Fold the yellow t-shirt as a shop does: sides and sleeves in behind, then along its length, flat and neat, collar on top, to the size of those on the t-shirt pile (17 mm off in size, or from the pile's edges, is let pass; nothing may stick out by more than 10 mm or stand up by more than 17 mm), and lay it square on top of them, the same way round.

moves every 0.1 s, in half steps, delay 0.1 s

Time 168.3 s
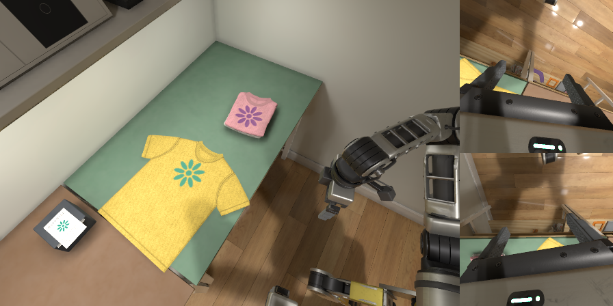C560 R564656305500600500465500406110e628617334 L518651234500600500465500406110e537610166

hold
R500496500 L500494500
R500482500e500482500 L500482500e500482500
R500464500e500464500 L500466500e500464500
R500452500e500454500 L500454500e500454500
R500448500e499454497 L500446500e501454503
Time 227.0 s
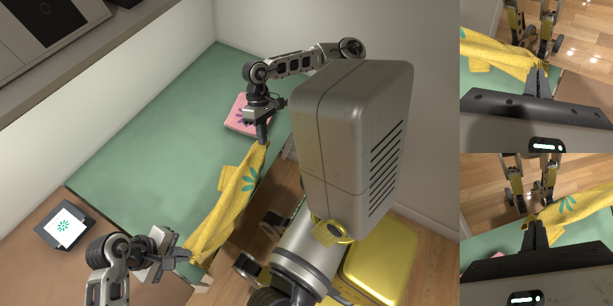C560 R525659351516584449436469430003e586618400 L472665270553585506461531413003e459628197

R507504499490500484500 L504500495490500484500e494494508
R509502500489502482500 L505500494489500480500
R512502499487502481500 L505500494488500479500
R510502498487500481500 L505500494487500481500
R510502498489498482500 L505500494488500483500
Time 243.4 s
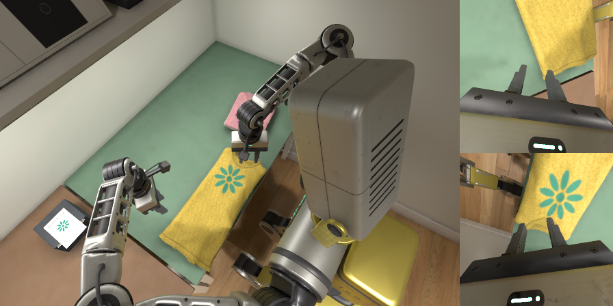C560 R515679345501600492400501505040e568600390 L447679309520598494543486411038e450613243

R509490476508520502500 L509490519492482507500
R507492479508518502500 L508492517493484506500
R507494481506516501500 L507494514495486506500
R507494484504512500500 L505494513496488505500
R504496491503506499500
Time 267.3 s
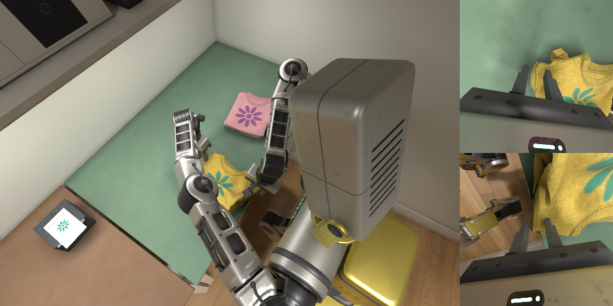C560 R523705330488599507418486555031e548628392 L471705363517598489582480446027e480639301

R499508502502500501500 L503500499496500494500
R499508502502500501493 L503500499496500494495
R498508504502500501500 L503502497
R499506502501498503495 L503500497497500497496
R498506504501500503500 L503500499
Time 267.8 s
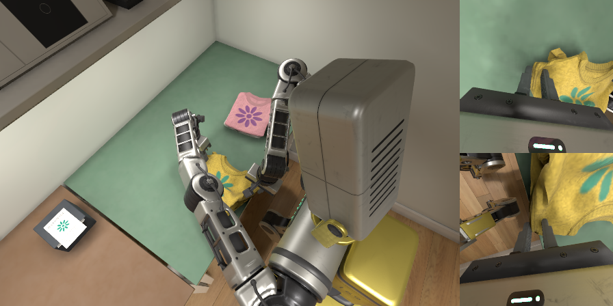C560 R522705331484598510418482554018e547628392 L472705363521597486581475447015e483642303

R498506504502500501494 L504502500500500500497
R497506503 L503502497500500500500
R497506503501500498496 L501502498500500500497
R497506503 L503502499
R497506503499500497497 L503502499500500500497
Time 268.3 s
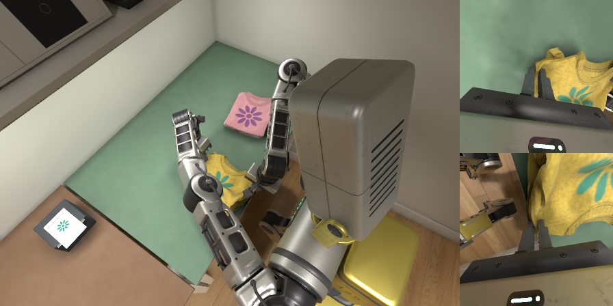C560 R521705331483598511418480554009e547628392 L473706362521597486581474447008e482641302

R496506505 L503504497
L505504498500500500503
R497506503
hold
R497506503500500500509
R498506504500500500490 L500504500500500500495
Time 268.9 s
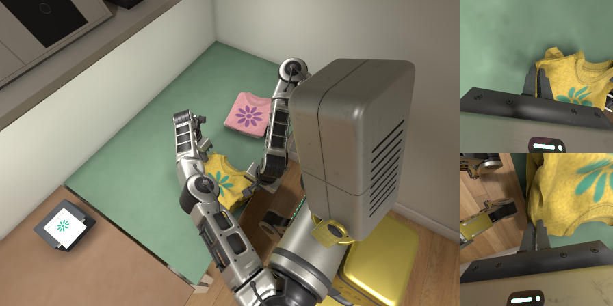C560 R521705332484598510418481554006e547628392 L473706362521597486581475447006e480640301

hold
hold
hold
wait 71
R496494498 L500490500
R494480493499502497500 L498476499501500503500
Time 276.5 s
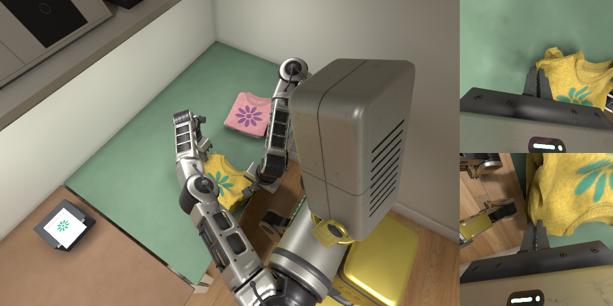C560 R520704332484598510418481554004e548628392 L473705362521597486581475447004e480639301

R495470491498502495500e497474492 L495468498503500503500
R496466489e497470492 L492466494505500504500
R494464489499498497500 L490464493505500504500
R492462488497498497500 L489462491503500503500
R491462485497500497500 L489462486501500503500
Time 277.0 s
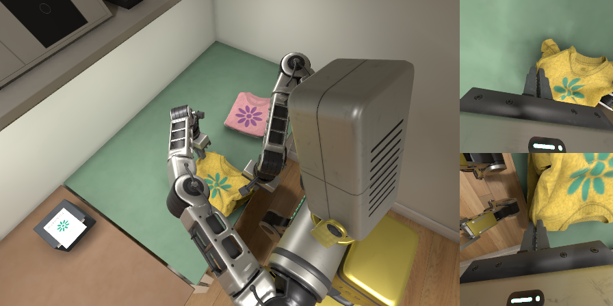C560 R519695329487599508417485554004e547621390 L471696360517598489582480446004e474630296

R490462484 L488462483501500503500e485462480
R487460481499500497500 L484460482503500503500
R486460478 L482460481503500503500
R483460475499500497500 L481460478501500503500
R483462475499500497500 L480460476501500503500
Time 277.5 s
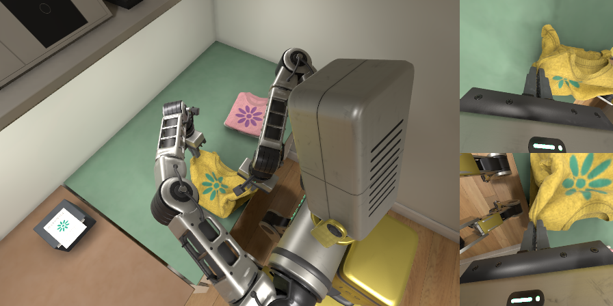C560 R515685323489599507417487555004e544615386 L467685355514599491582483446004e469621290

R481462474496500498500 L479460473501500503500
R481462474 L479462473501500503500
R481464474499500497500 L480464476501500503500
R479466475499500497500 L480464476503500503500
R479466475499500497500 L481466474503500503500
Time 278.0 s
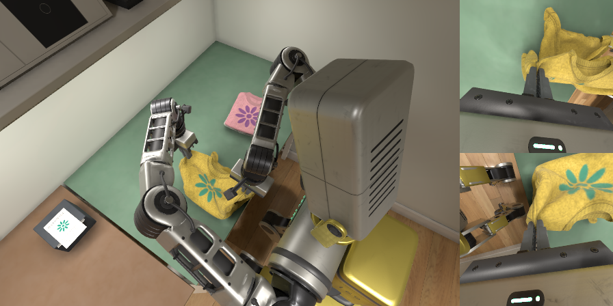C560 R510674316492599506417490555004e539611381 L462674348511599493583486445004e465613281

R480468476 L480468476501500503500
R480470476498500499500 L480472476501500503500
R480472476 L480472476501500503500
R482476476499500497500e488484477 L482474476501500503500
R483478479499500497500 L483476479501500503500
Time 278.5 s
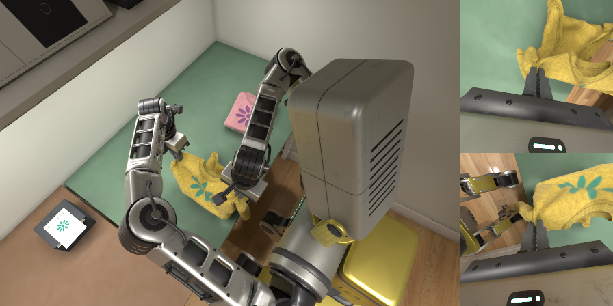C560 R505666310493600505417492555004e535607374 L457666342509599494583489445004e463608274

R485480480 L483480479501500503500
R486482483498500499500 L486482483501500503500
R492490490 L492490490
hold
R500500500
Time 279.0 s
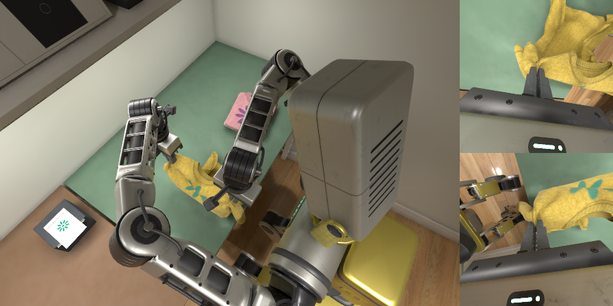C560 R502663306494600504417493555004e533605371 L454663338507600495583491445004e461606270

hold
hold
hold
hold
L500500500502500501500
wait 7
